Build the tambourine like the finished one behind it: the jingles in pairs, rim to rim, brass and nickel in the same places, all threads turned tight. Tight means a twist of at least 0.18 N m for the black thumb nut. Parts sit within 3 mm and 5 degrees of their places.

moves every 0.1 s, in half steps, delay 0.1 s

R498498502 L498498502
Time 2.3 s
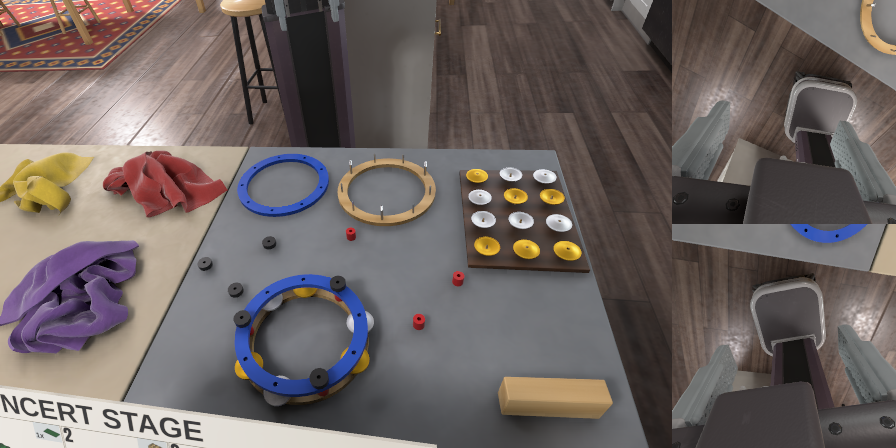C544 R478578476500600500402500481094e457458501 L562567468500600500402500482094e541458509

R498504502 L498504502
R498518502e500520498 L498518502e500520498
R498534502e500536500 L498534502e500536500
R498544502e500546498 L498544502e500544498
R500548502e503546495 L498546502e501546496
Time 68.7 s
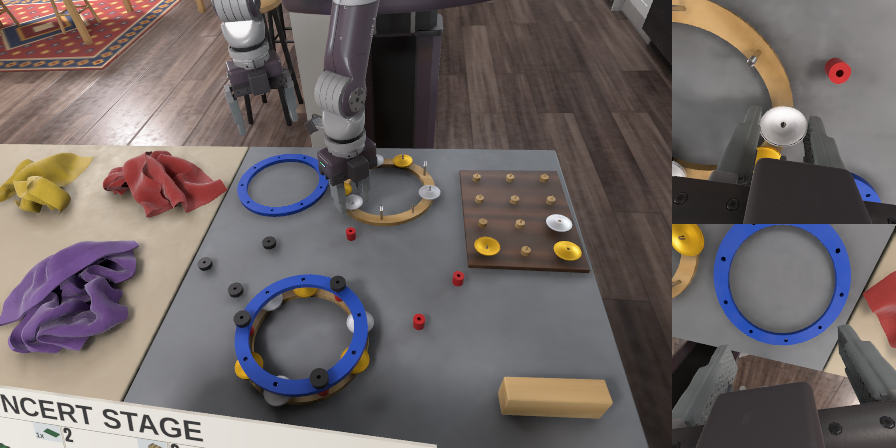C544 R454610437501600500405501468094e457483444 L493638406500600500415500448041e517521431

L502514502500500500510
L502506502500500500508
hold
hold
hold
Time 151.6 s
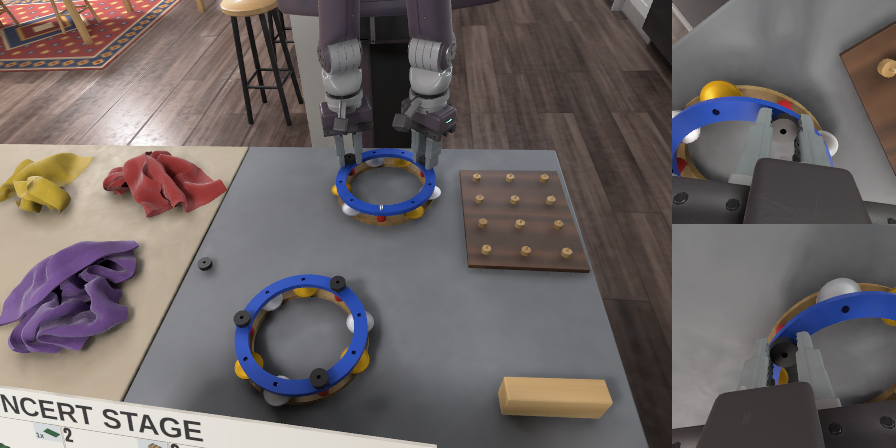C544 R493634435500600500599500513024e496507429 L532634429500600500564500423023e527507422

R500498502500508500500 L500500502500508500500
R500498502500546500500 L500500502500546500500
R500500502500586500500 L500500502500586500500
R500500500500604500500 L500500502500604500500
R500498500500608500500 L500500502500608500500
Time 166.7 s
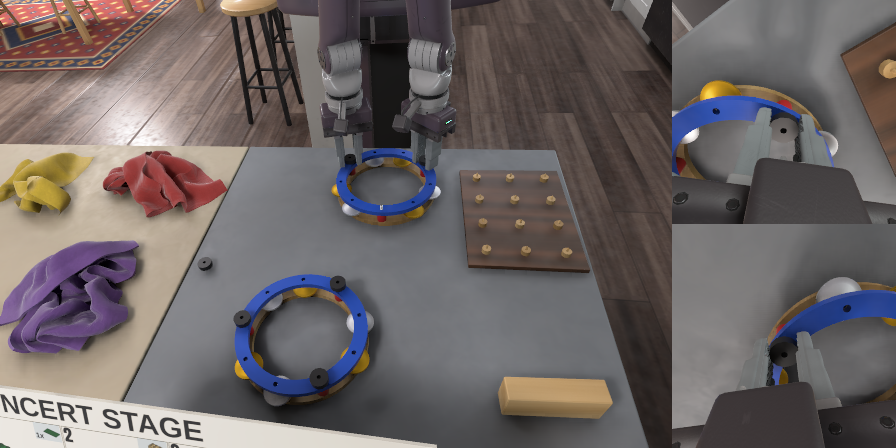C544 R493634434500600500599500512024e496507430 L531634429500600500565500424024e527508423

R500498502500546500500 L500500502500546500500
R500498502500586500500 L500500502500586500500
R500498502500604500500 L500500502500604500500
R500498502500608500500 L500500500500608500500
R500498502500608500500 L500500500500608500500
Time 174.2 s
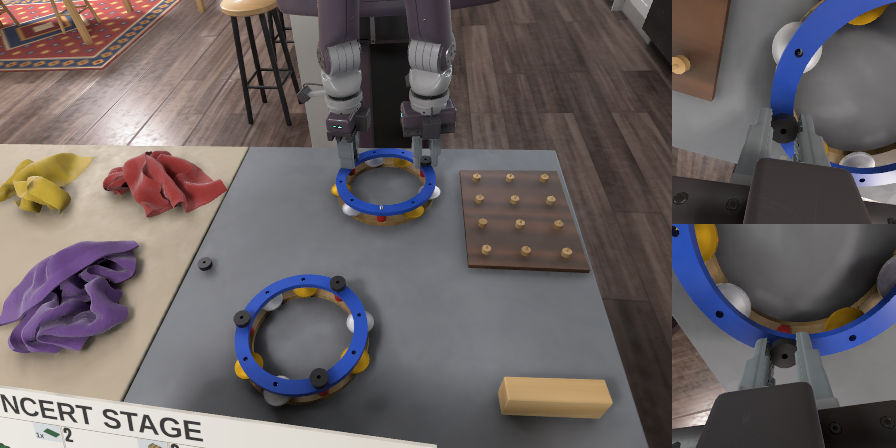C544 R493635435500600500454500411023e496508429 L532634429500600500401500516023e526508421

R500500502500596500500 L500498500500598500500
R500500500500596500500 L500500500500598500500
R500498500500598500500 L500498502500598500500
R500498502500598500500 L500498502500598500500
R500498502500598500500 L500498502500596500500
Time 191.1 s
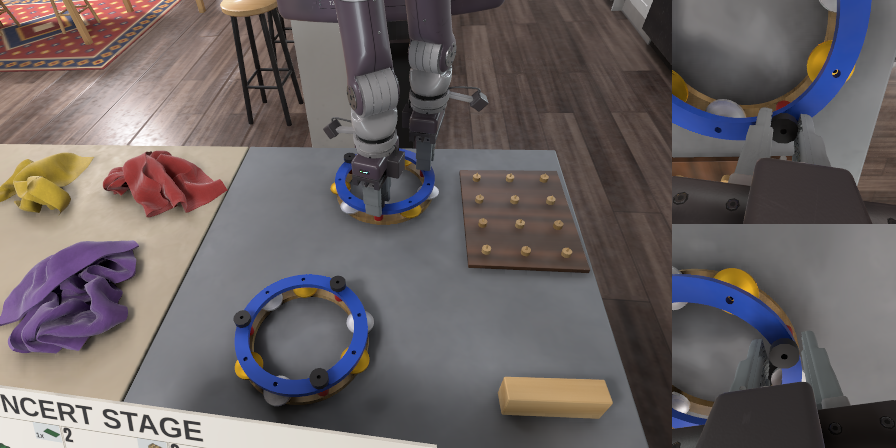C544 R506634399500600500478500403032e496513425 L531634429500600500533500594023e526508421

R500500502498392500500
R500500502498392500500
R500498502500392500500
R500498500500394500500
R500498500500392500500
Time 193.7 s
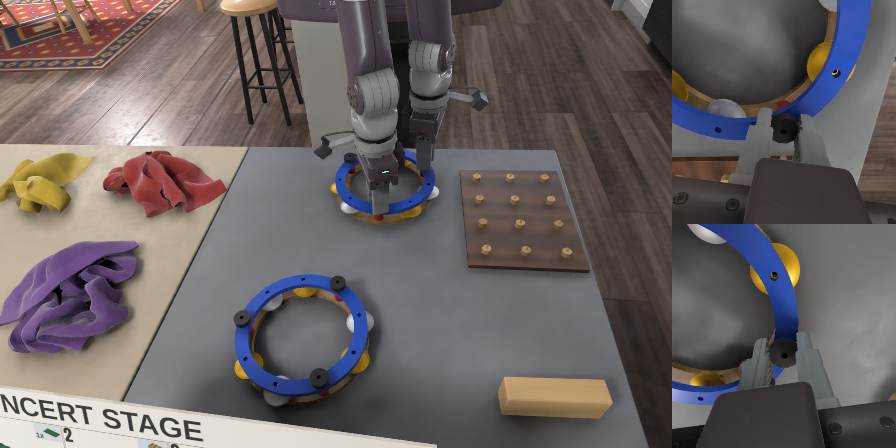C544 R506634399500600500502500400024e497512425 L532634429500600500533500594023e526508421

R500498500500608500500
R500498500500610500500
R500498502498608500500
R500498502500608502500
R500498502500608502500
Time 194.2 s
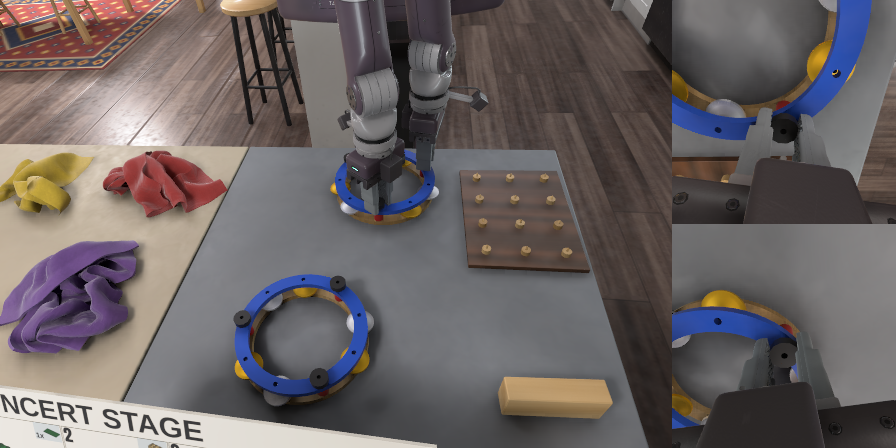C544 R506634399500600500415500447024e497512425 L531634429500600500533500595023e526508421

R500498502500608500500
R500498502500608500500
R500498500500608502500
R500498500500608502500
R500498502500608502500
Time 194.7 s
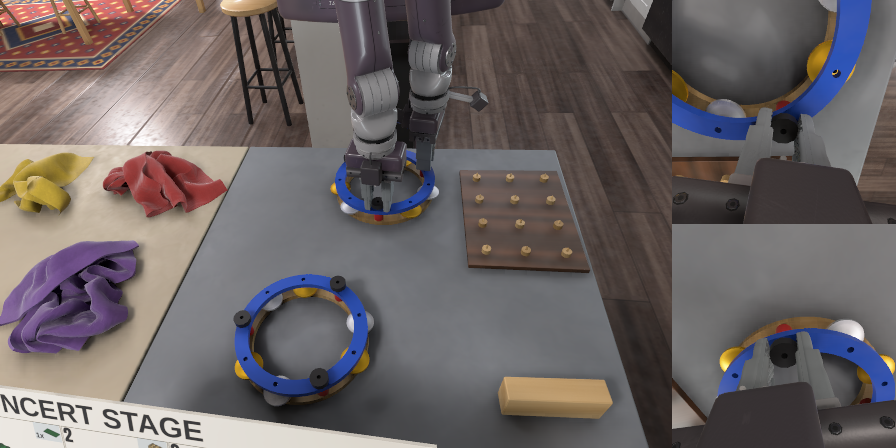C544 R506634399500600500411500546024e497512425 L531634429500600500532500595023e526508421

R498498502500608502500
R498498502500608500500
R498498502500608500500
R500498502500608500500
R500498502500608500500
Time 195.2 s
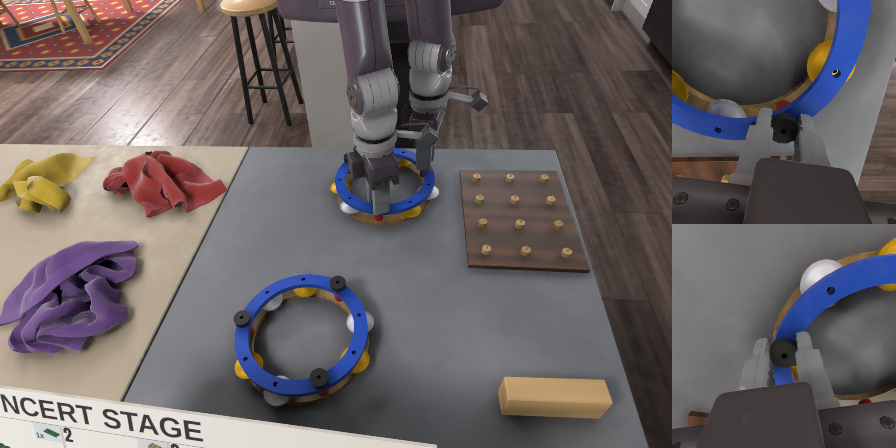C544 R506634399500600500494500600024e497512425 L531634429500600500533500594023e526508421

R500498502500608500500
R500498500500608500500
R500498502500602500500
R500498502500564500500
hold
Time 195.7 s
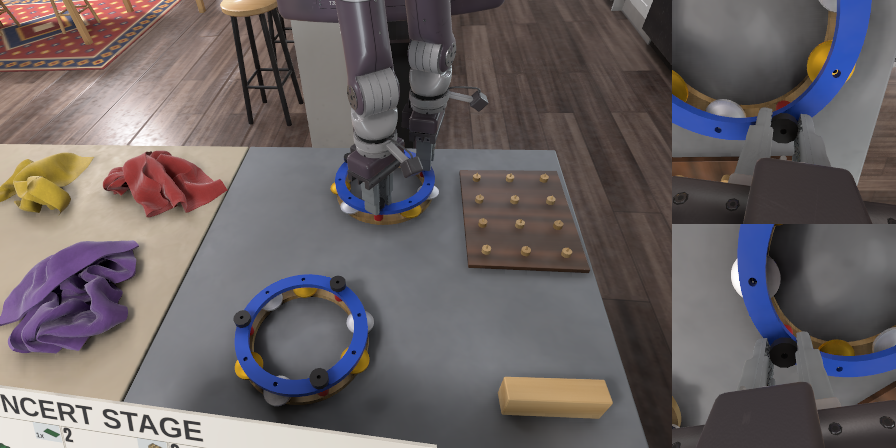C544 R506634399500600500578500562024e497512425 L531634429500600500533500594023e526508421

hold
R500498502500500500500
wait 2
R500498502500500500510
R500498502500500500509
hold
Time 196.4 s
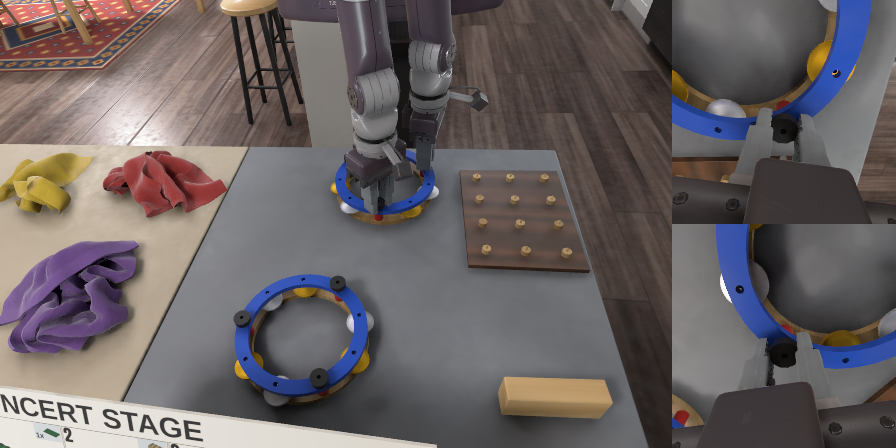C544 R506634399500600500581500558034e497512425 L532634429500600500533500594023e526508421

hold
R500498500500492500500
R500498500500454500500
R498500502500412500500
R498500504500394500500
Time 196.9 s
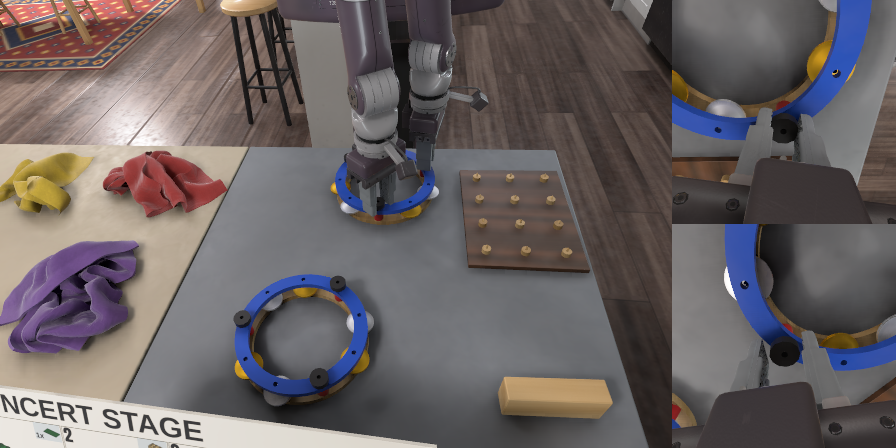C544 R506634399500600500565500576033e497512425 L532634429500600500533500594023e526508421

R500498504500392500500
R500498502500394500500
R500498500500392500500
R500498500500392500500
R500498502500392500500
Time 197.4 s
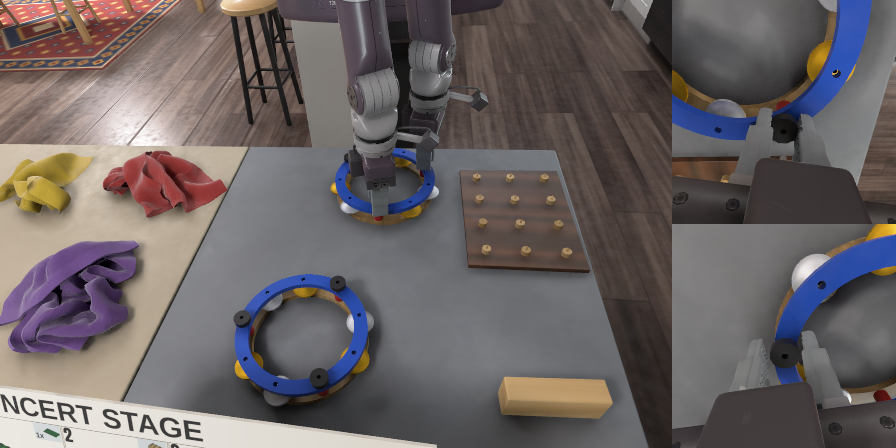C544 R506634399500600500468500595033e497512425 L532634429500600500533500594023e526508421

R500498502500392500500
R500498502500392500500
R500498502500392500500
R500498502500392500500
R500498500500394500500
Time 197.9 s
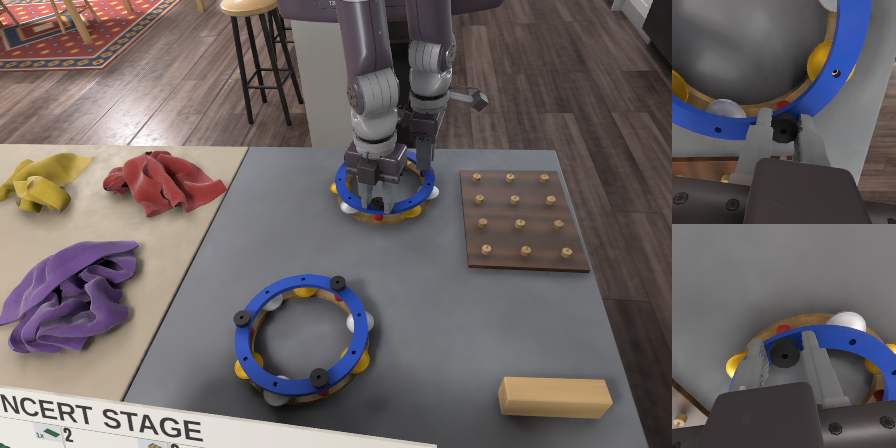C544 R506634399500600500402500521033e497512425 L531634429500600500533500594023e526508421

R500498500500392500500
R500500502500392500500
R500500502500392500500
R500498502500392500500
R500498502500392500500
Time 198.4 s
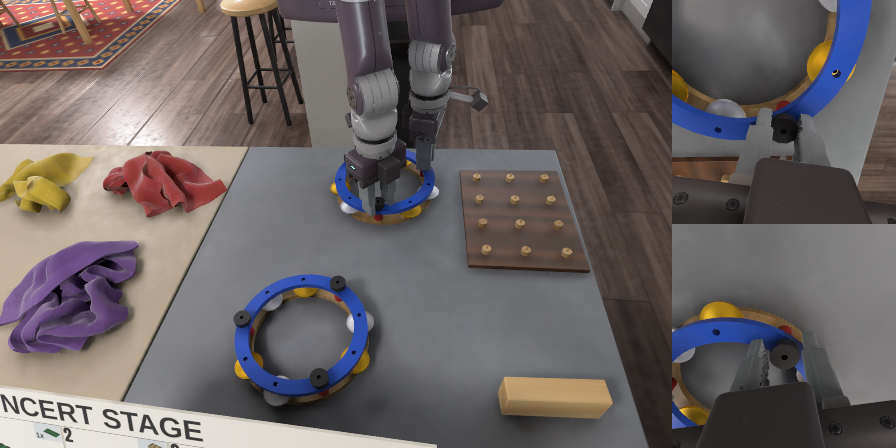C544 R506634399500600500431500427033e497512424 L531634429500600500533500594023e526508421

R500498502500392500500
R500498502500392500500
R500498502500394500500
R500498502498394500500
R500498502498390500500
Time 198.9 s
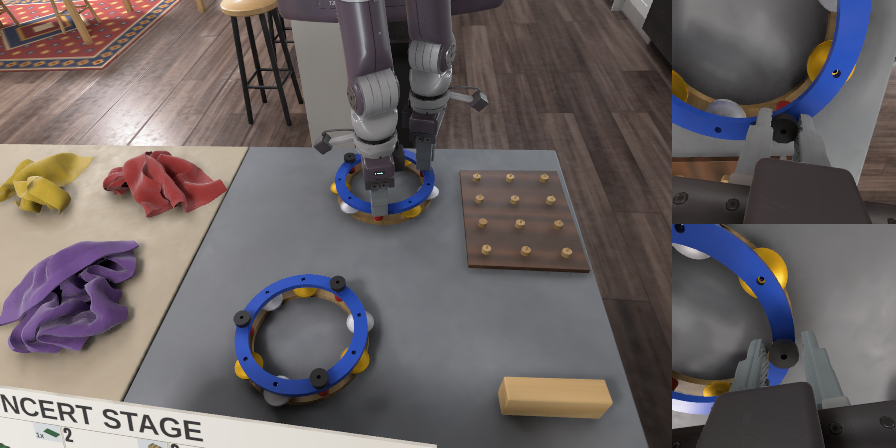C544 R506634399500600500526500403033e497512424 L531634429500600500533500594023e526508421

R500498502500390500500
R500498502500392500500
R500498502500394500500
R500498502500394500500
R502498500500398500500
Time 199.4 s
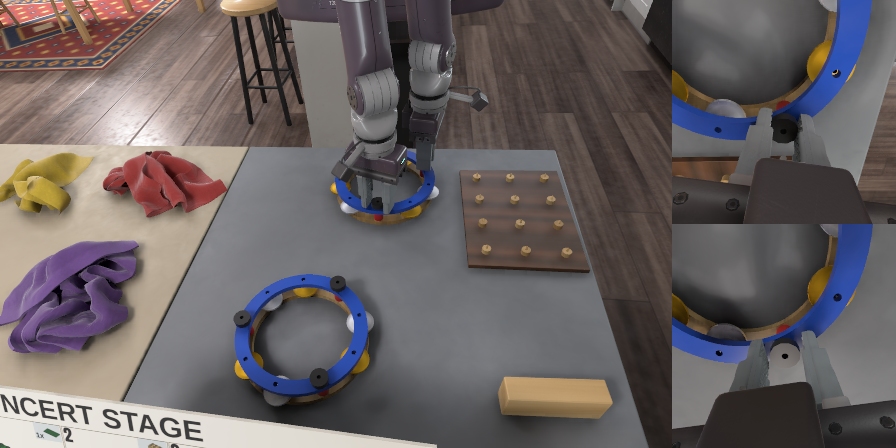C544 R506634399500600500596500472033e497512424 L532634429500600500533500594023e526508421

R502498500500436500500
hold
hold
R500498502500500500480
hold
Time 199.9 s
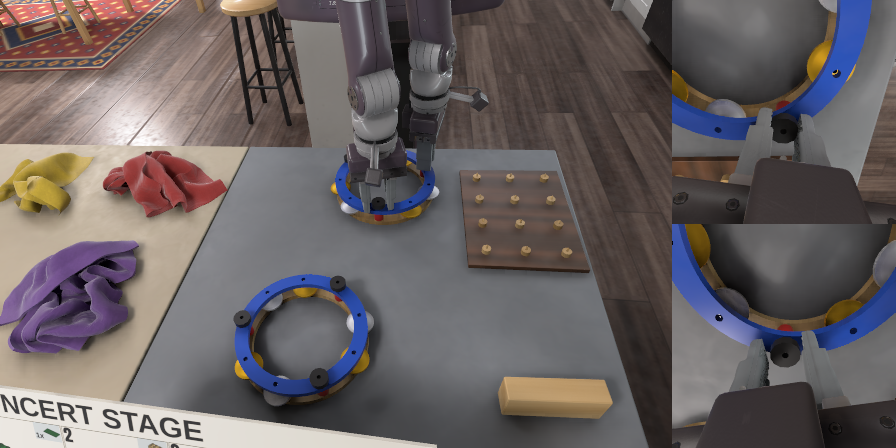C544 R506634399500600500599500510033e497512424 L532634429500600500533500594023e526508421

hold
hold
R500498502498506500500
R500498502498544500500
R502498502500586500500
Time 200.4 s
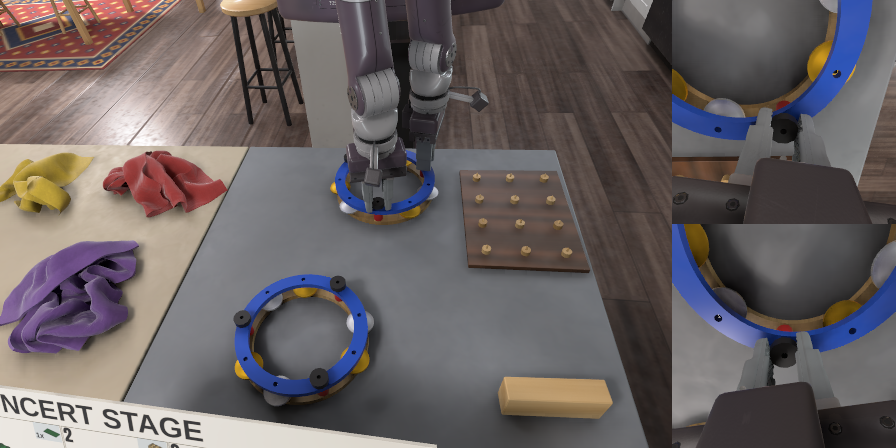C544 R506634399500600500600500504023e497512424 L531634429500600500533500594023e526508421

R502498502500606500500
R500498502500608500500
R500498502498610500500
R500498502498608500500
R502498502500608500500
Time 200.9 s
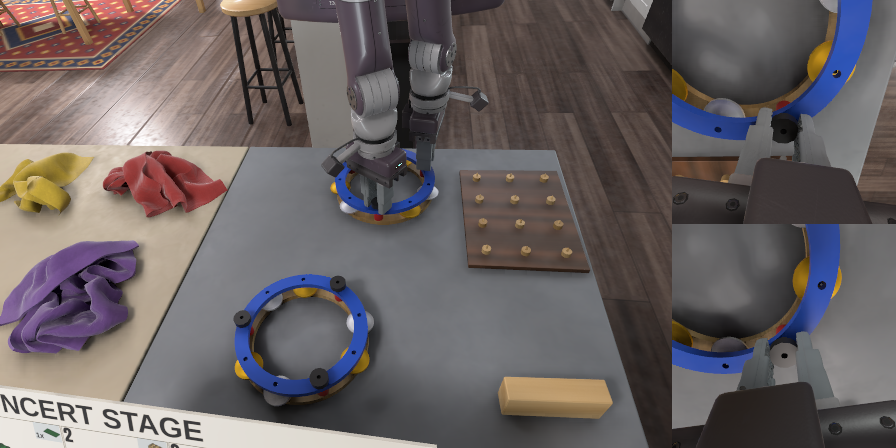C544 R506634399500600500558500418023e497512424 L532634429500600500533500594023e526508421

R502498500500608500500
R502498500500606500500
R500498502500608500500
R500498502500608500500
R500498502500608500500
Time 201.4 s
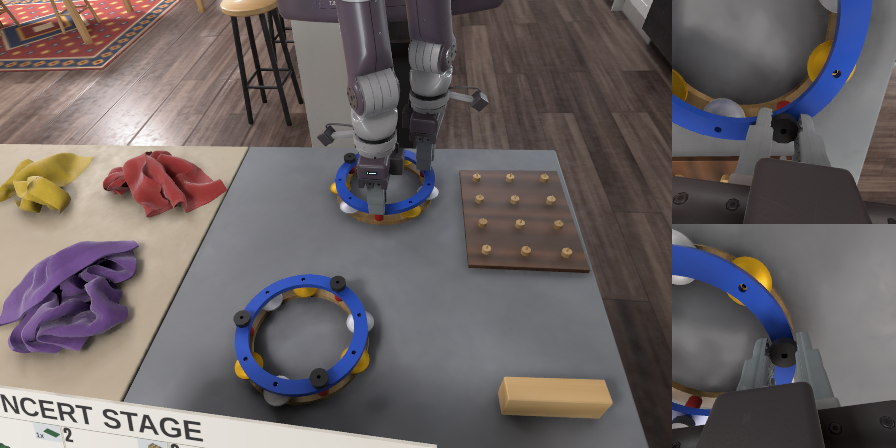C544 R506634399500600500460500408023e497512424 L532634429500600500532500595023e526508421

R500498500500608500500
R500498500500608500500
R500498500500608500500
R500498502500606500500
R500498502500608500500
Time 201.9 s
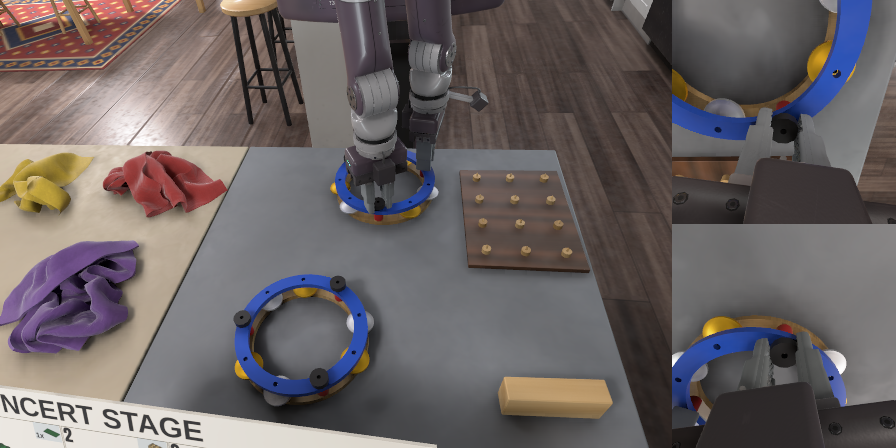C544 R506634399500600500401500486023e497512424 L531634429500600500532500595023e526508421

R500498500500608500500
R500498500500606502500
R500498500498608502500
R500498502498608502500
R500500502500606500500
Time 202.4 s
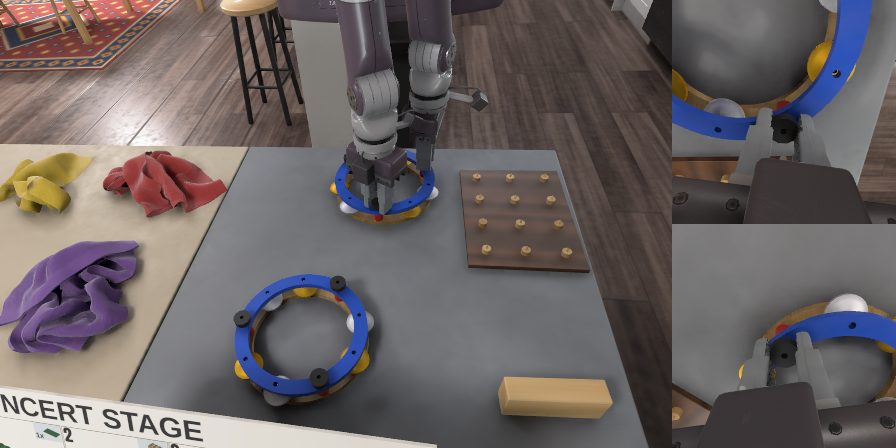C544 R506634399500600500438500578023e497512424 L531634429500600500533500594023e526508421

R500498502500606500500
R500498502500608500500
R500498502500608502500
R500498502500608502500
R500498502500608500500
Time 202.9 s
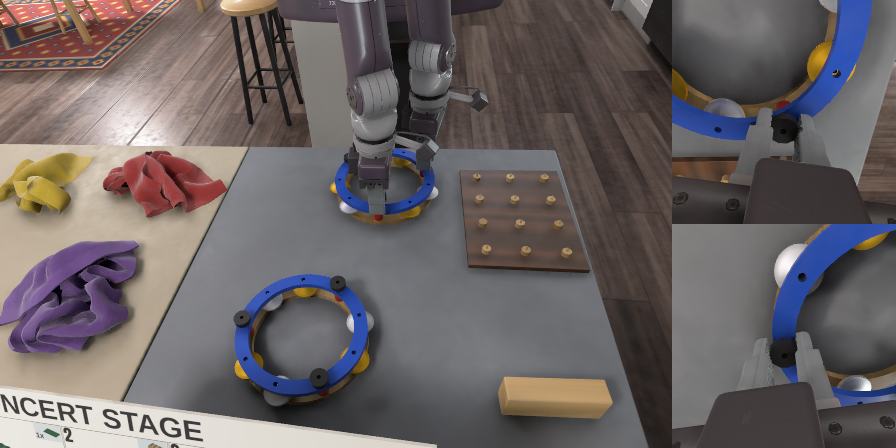C544 R506635399500600500534500594023e497512424 L531634429500600500533500594023e526508421

R500498502500600500500
R500498502500562500500
R500498502500522500500
hold
hold
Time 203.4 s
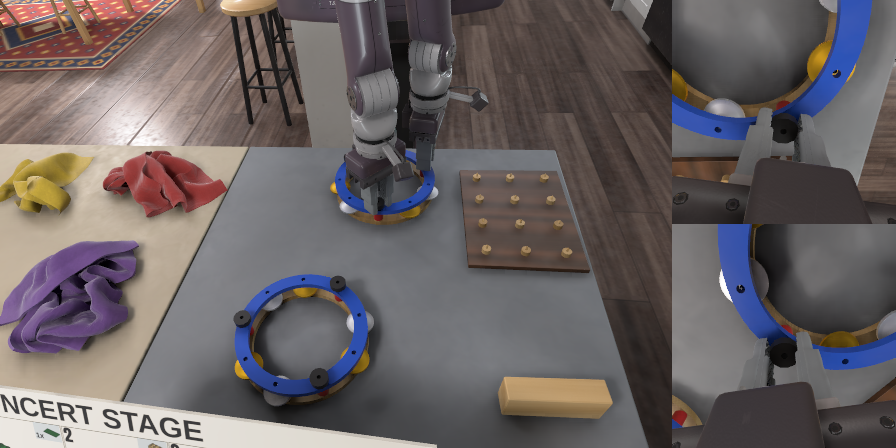C544 R506635399500600500581500559023e497512424 L531634429500600500533500594023e526508421

R500498502500500500510
R500498502500500500509
hold
hold
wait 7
R500498502500492500500
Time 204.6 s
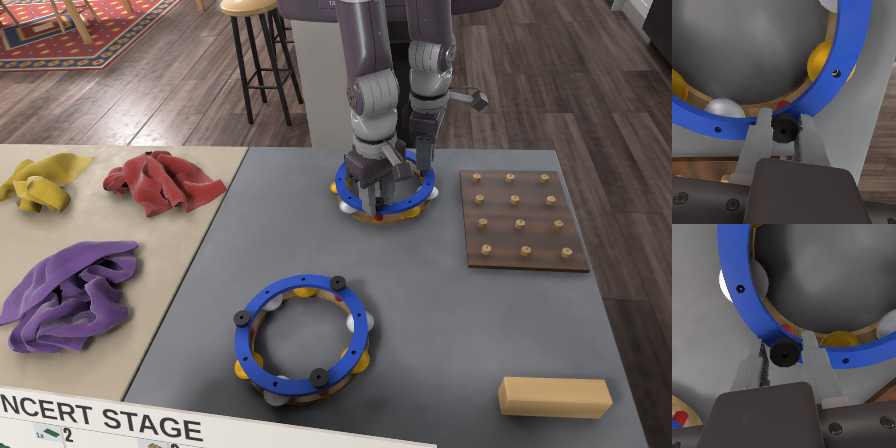C544 R506635399500600500581500559032e497512424 L532634429500600500533500594023e526508421

R500498502500454500500
R500498502500414500500
R500498502500394500500
R500498502500390500500
R500498502500390500500
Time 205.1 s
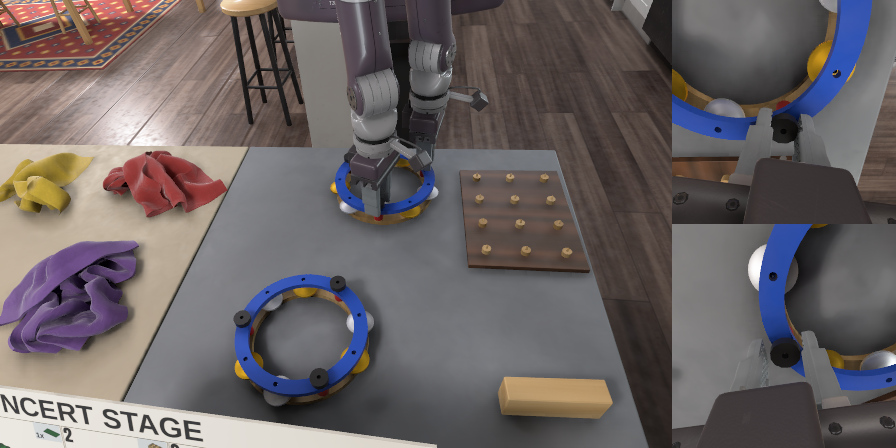C544 R506634399500600500530500596032e497512424 L532634429500600500533500594023e526508421

R502498502500390498500
R502498502500392498500
R500498502500392500500
R498500502500390500500
R500498502500500500500
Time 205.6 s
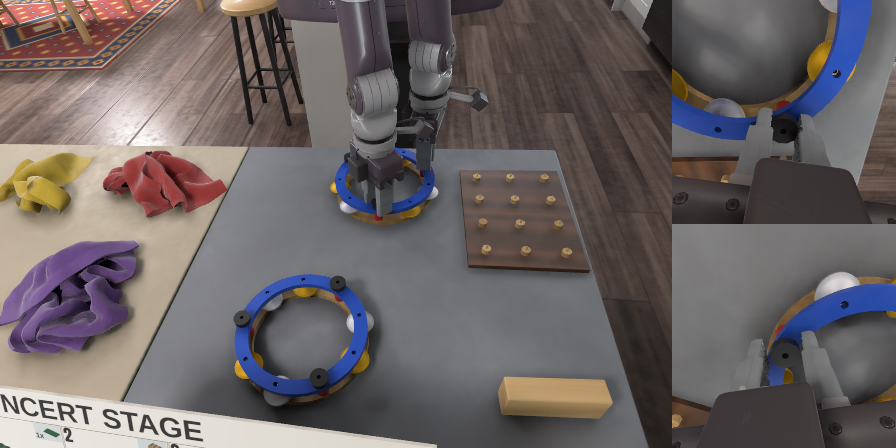C544 R506634399500600500433500574032e497512424 L531634429500600500533500594023e526508421

hold
hold
hold
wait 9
R500498498 L500498498 B499500500
R499498492 L499498492 B496500500
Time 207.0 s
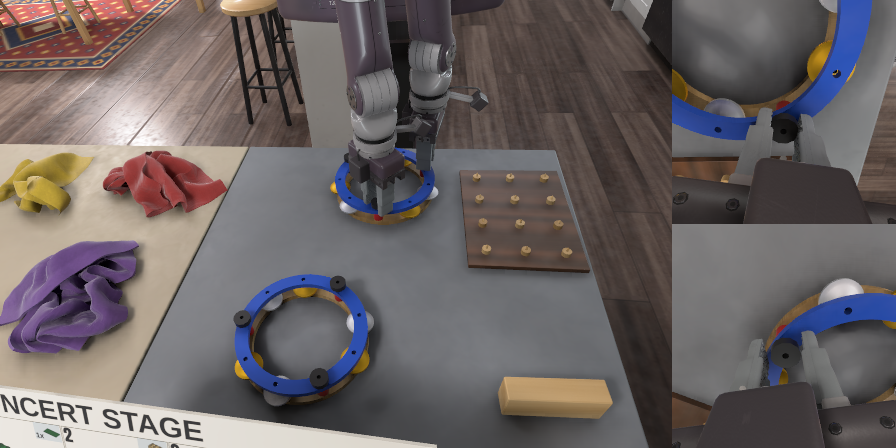C544 R506634399500600500441500581032e497512424 L531634429500600500533500594023e526508421

R496498486 L498498486 B493500500
R496498482 L496498482 B490500500
R498498478 L496498478 B488500500
R498500478 L497498476 B487500500
R497498476 L497498476 B487500500
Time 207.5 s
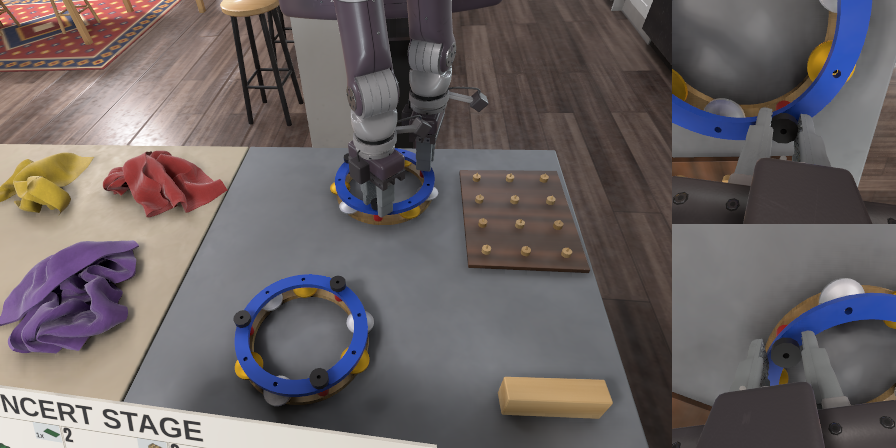C544 R506634399500600500441500581032e496514428 L531634429500600500533500594023e529508425

R496498480 L498500480 B488500500
R498498484 L498498486 B491500500
R499500490 L499498492 B494500501
hold
hold
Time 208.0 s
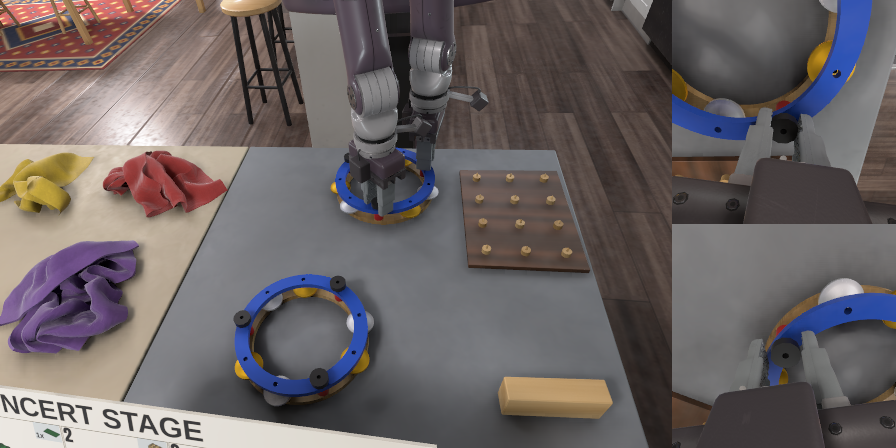C544 R506634399500600500441500581032e496516431 L532634429500600500533500594023e531508428

hold
hold
R500498504500492500500
R500498504500454500500
R498498502500412500500
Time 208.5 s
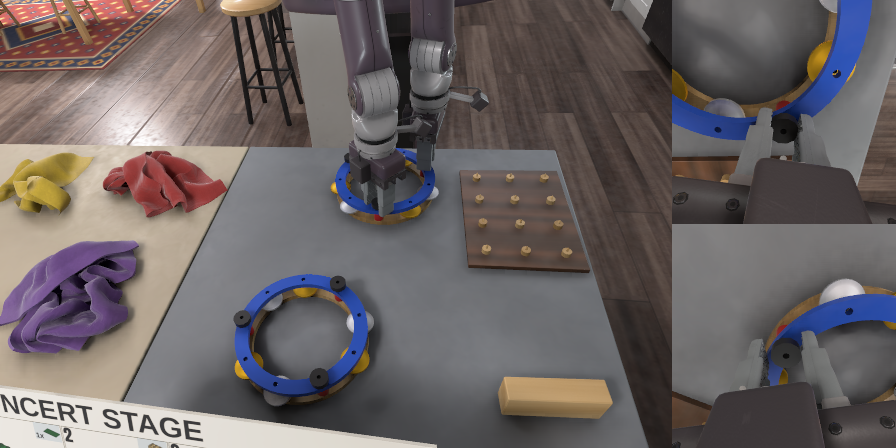C544 R506635399500600500435500576032e496516431 L532634429500600500533500594023e531507428

R498498502500394500500
R500498502500390500500
R500498502500390500500
R500498502500390500500
R500498502500390498500
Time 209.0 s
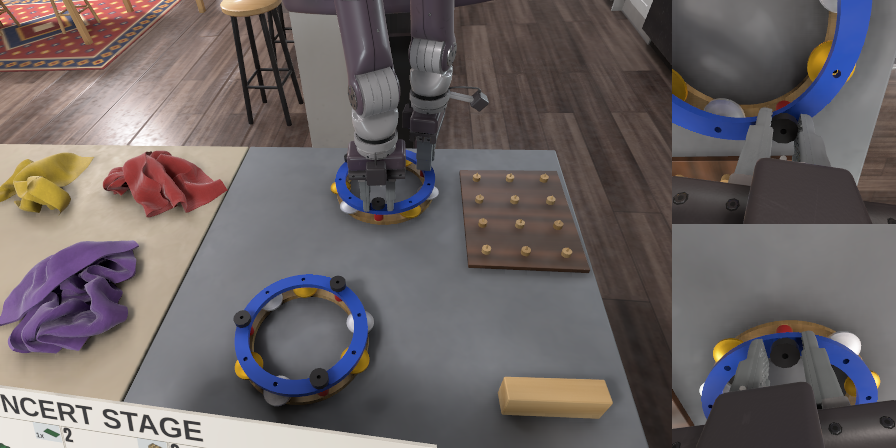C544 R506634399500600500401500486032e496515431 L532634429500600500533500594023e531507428

R500498502500390498500
R498500502500390500500
R498500502500390500500
R500498502500392500500
R500498500498390500500
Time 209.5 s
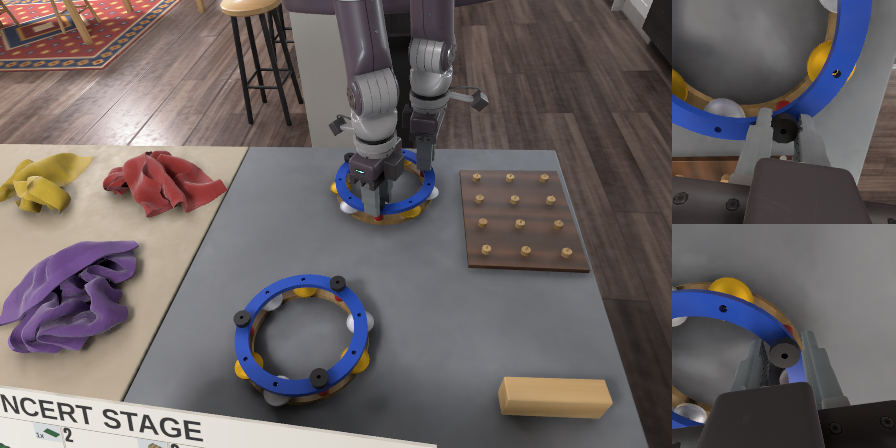C544 R506635399500600501462501407032e496516431 L532634429500600500533500594023e531507428

R500498500498390500500
R500498502500390500500
R500498502500390500500
R500498502500392500500
R500498502500392500500
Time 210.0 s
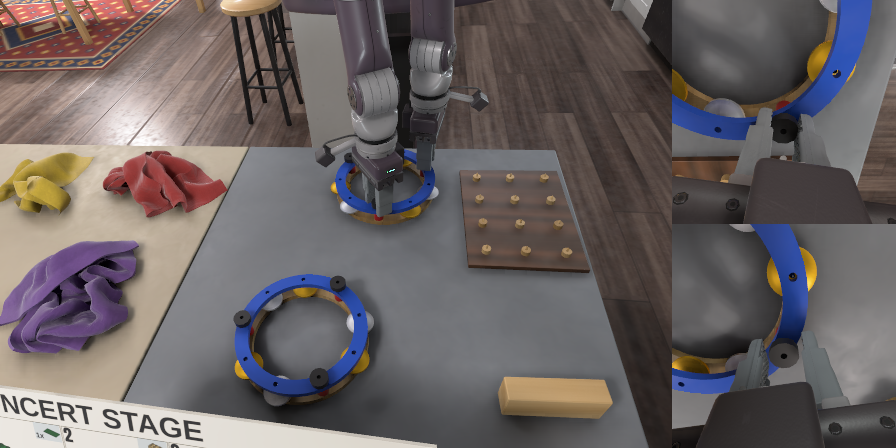C544 R506635399500600500562500421032e496516431 L532634429500600500533500594023e531507428

R500498502500390498500
R500498502500390498500
R500498502500398500500
R500498502500436500500
R500498502500478500500
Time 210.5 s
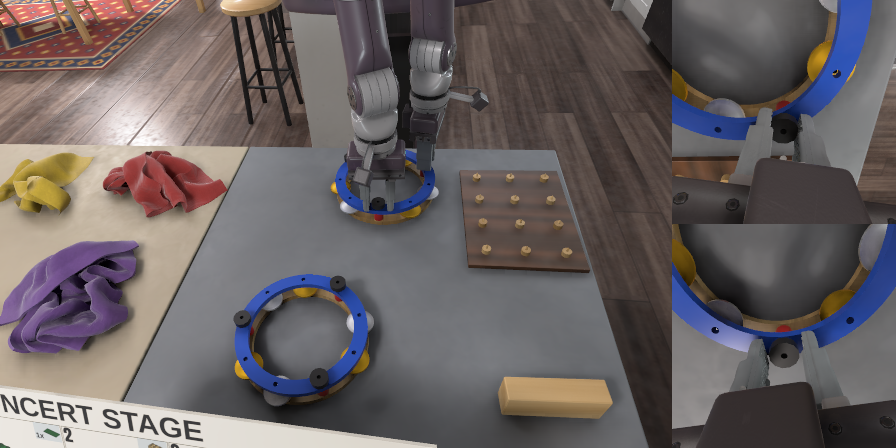C544 R506634399500600501600500507032e496516431 L532634429500600500533500594023e531507428

hold
R500498502498500500480
hold
hold
hold
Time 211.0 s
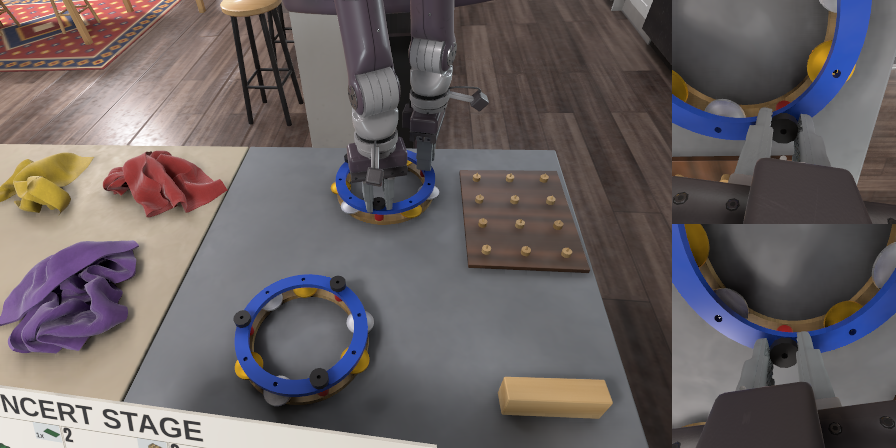C544 R506634399500600500599500511024e496515431 L532634429500600500533500594023e531507428

R498498502500508500500
R498498502500546500500
R500498502500588500500
R500498502500606500500
R500498502500608500500
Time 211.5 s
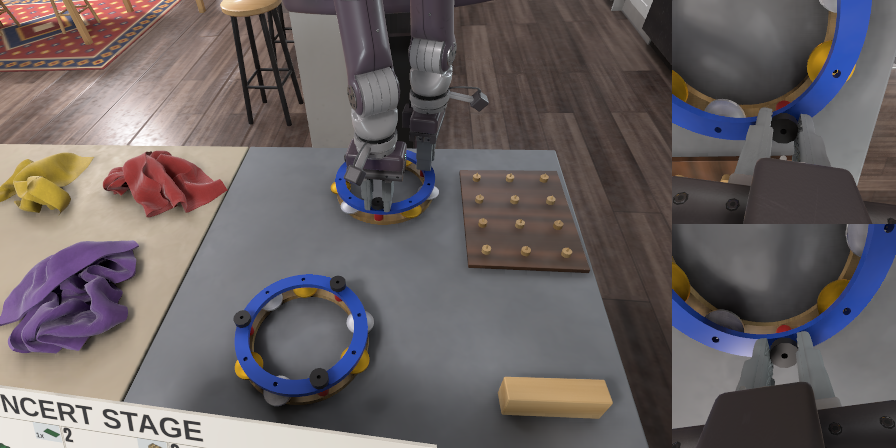C544 R506634399500600500590500457024e496515431 L532634429500600500533500594023e531507428

R500498502500608500500
R500498502500610500500
R500498502500608500500
R500498502500608500500
R500498502500610500500
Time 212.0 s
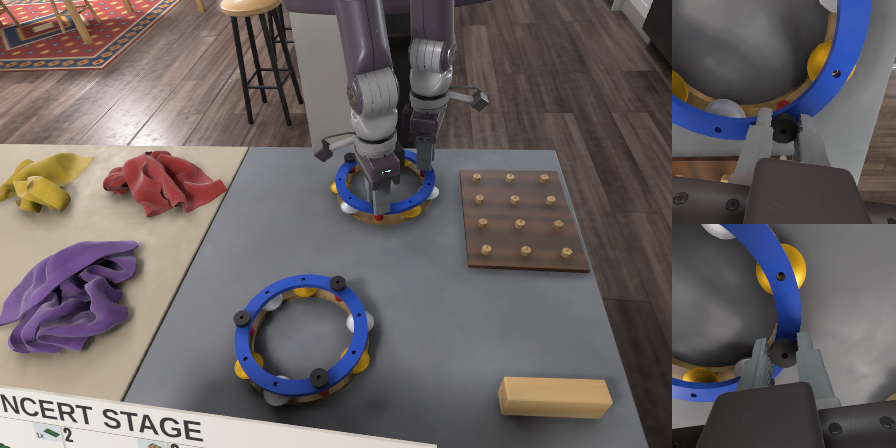C544 R506635399500600500509500400024e496515431 L532634429500600500533500594023e531507428

R500498502500608500500
R500498502500608500500
R500498502500608500500
R500498502500610500500
R500498500502610500500
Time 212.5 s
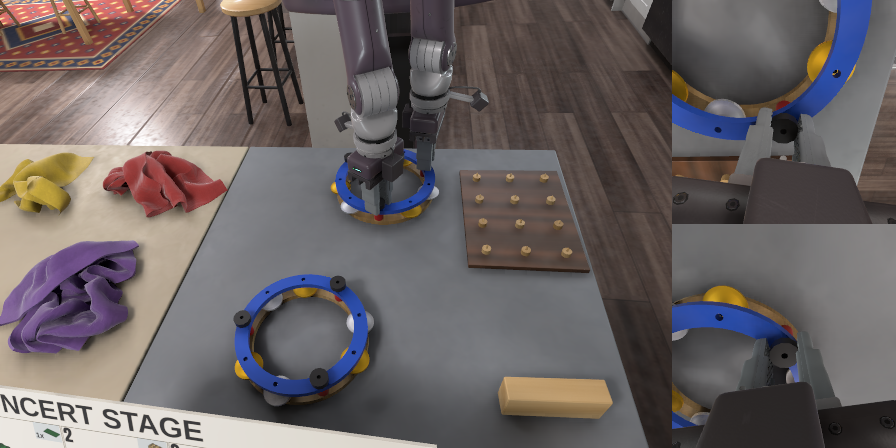C544 R506635399500600500419500441024e496515431 L532634429500600500533500594023e531507428

R500498502502608500500
R500498502500608500500
R500498502500608500500
R500498502500610500500
R500498502500610500500
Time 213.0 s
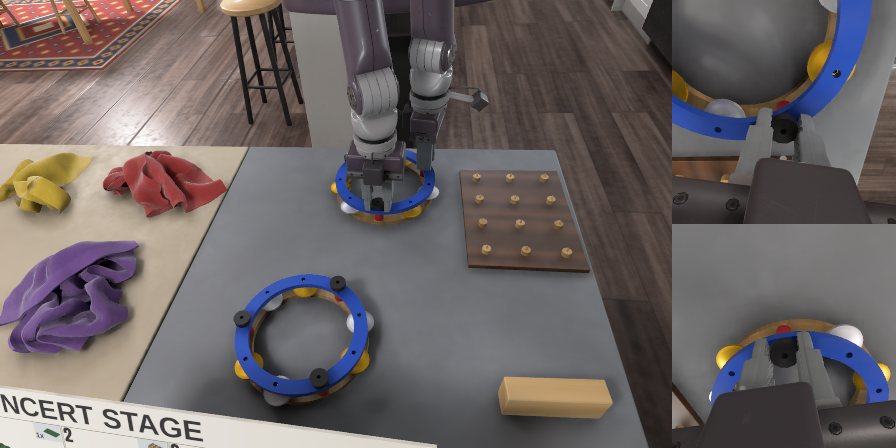C544 R506635399500600500408500540024e496515431 L532634429500600500533500594023e531507428

R500498502502608500500
R500498502502608500500
R500498502500610500500
R500498502500610502500
R500498502500608502500
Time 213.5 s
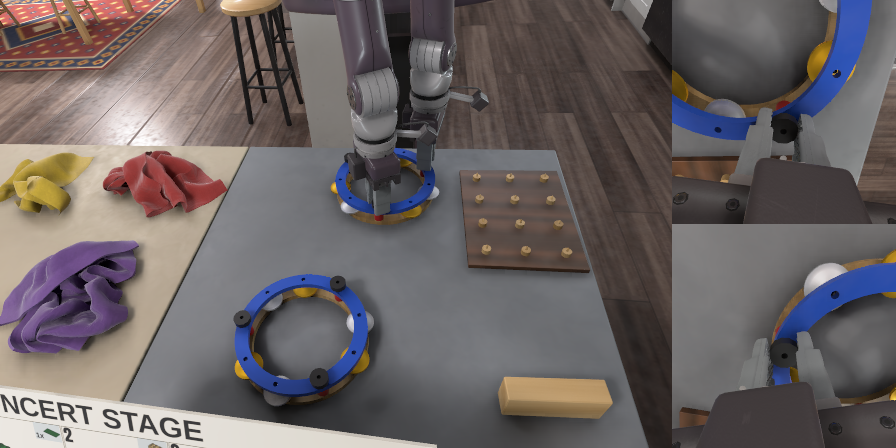C544 R506635399500600500488500599024e496515431 L532634429500600500533500595023e531507428

R500498502500608500500
R500498502500610500500
R500498502502610500500
R500498502502600500500
R500498502500562500500
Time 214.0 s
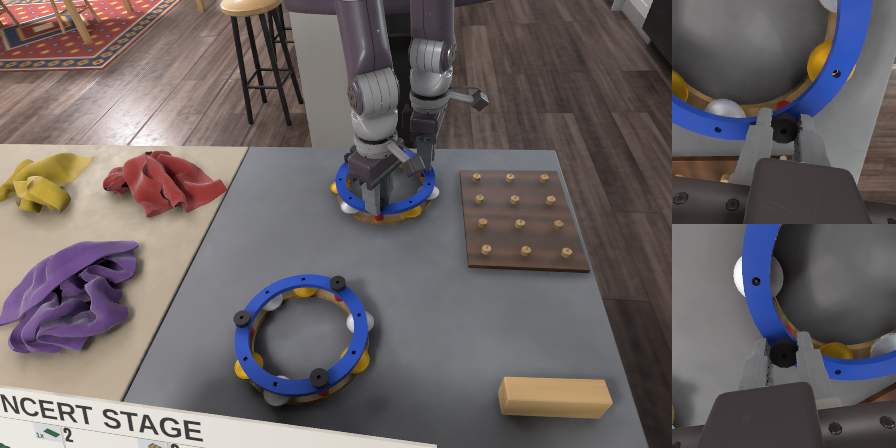C544 R506635399500600500577500563024e496515431 L532634429500600500533500595023e531507428

R500498502500522500500
hold
hold
R500498502502500500510
R500498502502500500508
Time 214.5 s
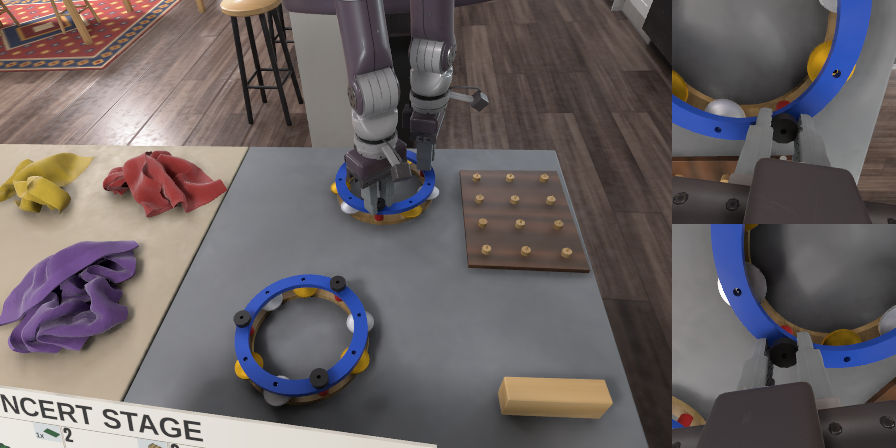C544 R506635399500600500583500555035e496515430 L532634429500600500533500595023e531507428

R498498502500500500500
hold
R500498502500476500500
R500500502500432500500
R500500502500404500500
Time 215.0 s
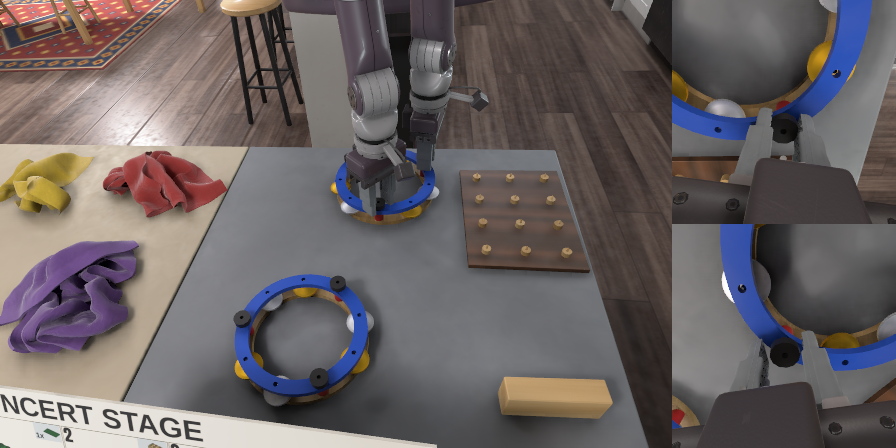C544 R506635399500600500568500574032e496515430 L532634429500600500533500594023e531507428

R500498502500396500500
R500498502500394498500
R500498502500394498500
R498498502500394500500
R498498502500394500500
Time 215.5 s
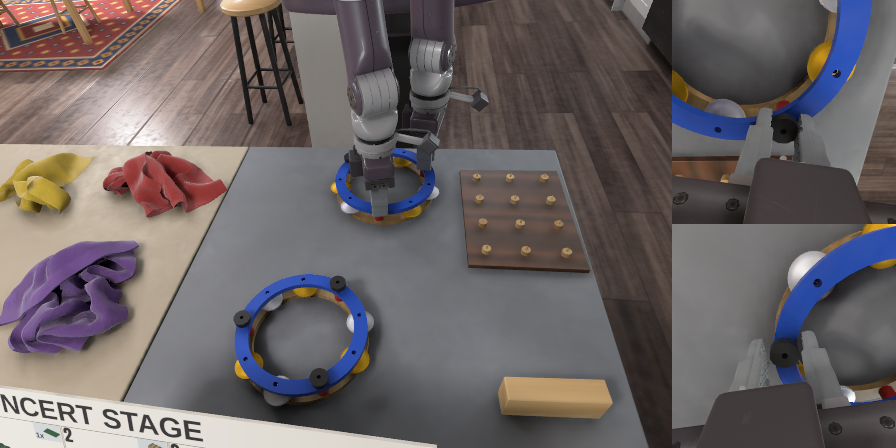C544 R506635399500600500474500597032e496515430 L532634429500600500533500594023e531507428

R500498502500394500500
R500498502500394500500
R500498502500394500500
R500498502500394500500
R500498502500394500500
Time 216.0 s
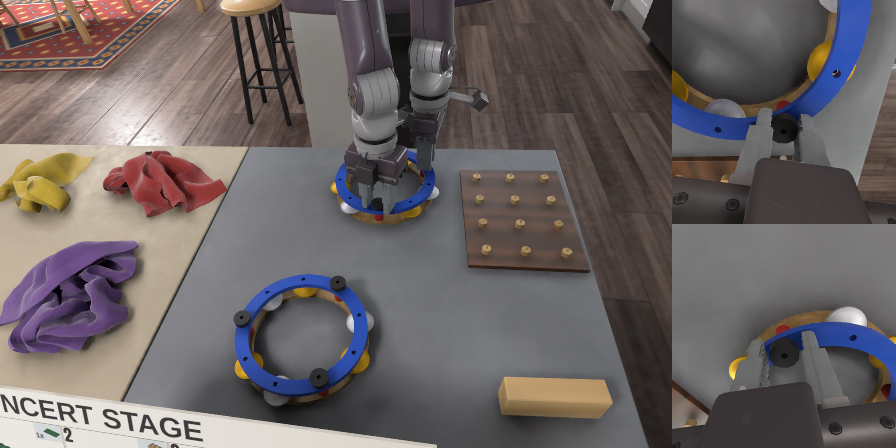C544 R506635399500600500405500530032e496515431 L532634429500600500533500594023e531507428

R500498502500392500500
R500498500500394500500
R500498500500394500500
R500498502500394500500
R498498502500394500500
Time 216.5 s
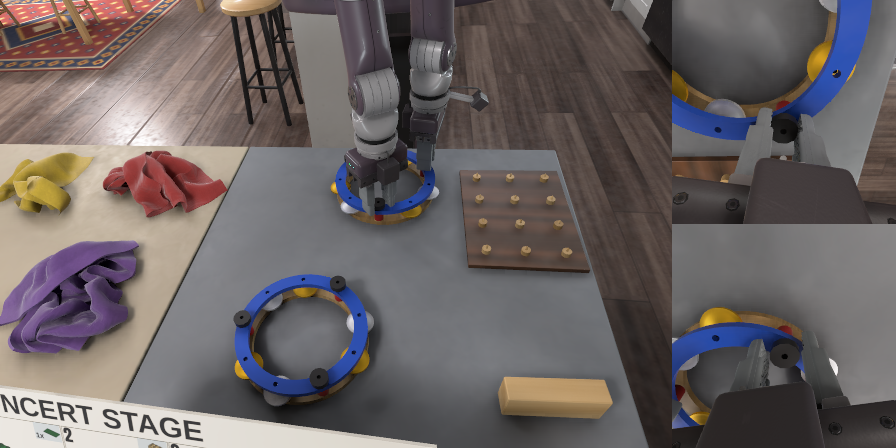C544 R506635399500600500425500434032e496515430 L532634429500600500533500594023e531507428

R498500502500394500500
R500500502500394500500
R500498502500394500500
R500498502500394500500
R500498502500418500500
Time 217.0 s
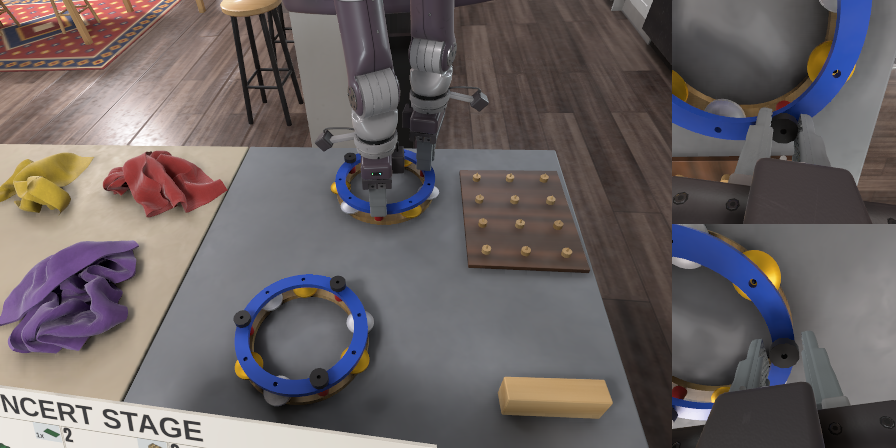C544 R506635399500600500515500401032e496515430 L532634429500600500533500594023e531507428

R500498502500460500500
hold
hold
R500498502500500500480
hold
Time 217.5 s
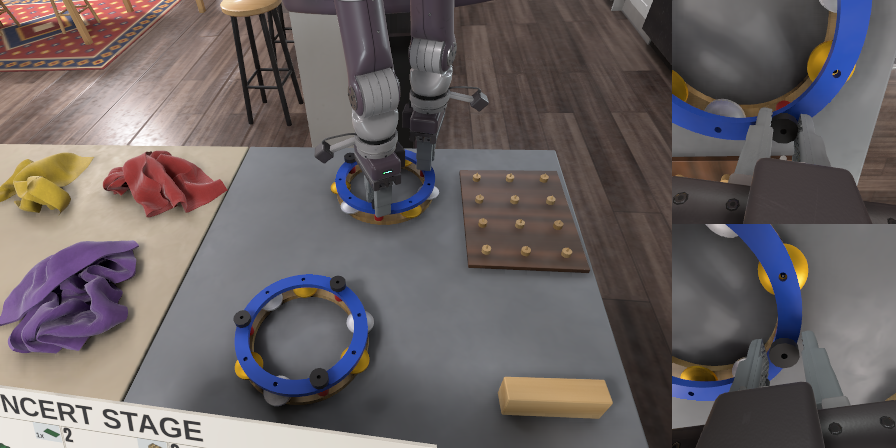C544 R506635399500600500533500405027e496515430 L532634429500600500533500594023e531507428

hold
hold
R500498502500524500500
R500498502500562500500
R500498502500586500500
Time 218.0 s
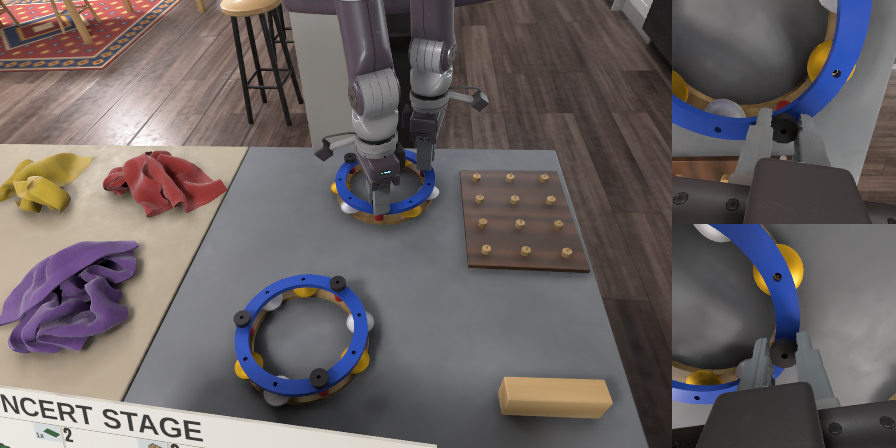C544 R506635399500600500511500401023e496515430 L532634429500600500533500594023e531507428

R498498502500594500500
R498498502500596500500
R500498502500596500500
R500498502500596500500
R500498502500596500500
